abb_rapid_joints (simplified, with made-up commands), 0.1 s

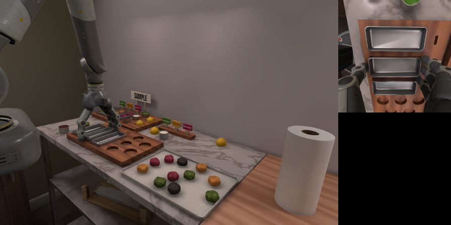R joints -7 29 29 124 -36 38 37, 428 235 46, 0 0 -100, 99 15 0, 138, tips 0 -81 176, 30 79 178, 0 80 178, -30 70 179. Torso joints 692. Base. Camera 85 -621 392, 63 73 -28, 76 -65 3
MoveAbsJ [-7.2,29.0,28.8,124.1,-35.5,37.6,36.5], v10, fine, tool0;
g_MoveTo 138.1;
Set_thumb [0.0,-81.3,176.4];
Set_index [30.3,78.5,177.9];
Set_middle [0.0,80.1,178.0];
Set_ring [-30.3,69.8,179.2];
Set_torso [691.9];
Set_base [0.0,0.0,0.0];

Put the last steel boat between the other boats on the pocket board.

MoveAbsJ [-6.8,29.2,29.1,123.8,-35.2,38.1,35.7], v20, fine, tool0;
g_MoveTo 140.5;
Set_thumb [0.0,-82.6,176.5];
Set_index [30.3,79.8,178.0];
Set_middle [0.0,81.3,178.1];
Set_ring [-30.3,73.8,179.2];
Set_base [0.2,0.0,0.0];
